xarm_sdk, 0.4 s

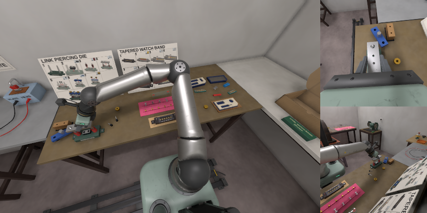R 349 472 104, -2 63 -77, 100 3 0, 36. Base. Camera 6 133 585, 60 -14 -79, -23 -97 0
arm.set_servo_cartesian([348.6, 472.1, 103.6, -180.0, -39.3, 92.0])
arm.set_gripper_position(278)
base.move(0.0, 0.0, 0.0)

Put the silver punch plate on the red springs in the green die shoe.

arm.set_servo_cartesian([348.6, 471.2, 74.7, -180.0, -39.4, 92.0])
arm.set_gripper_position(2)
base.move(0.0, 0.1, 0.0)
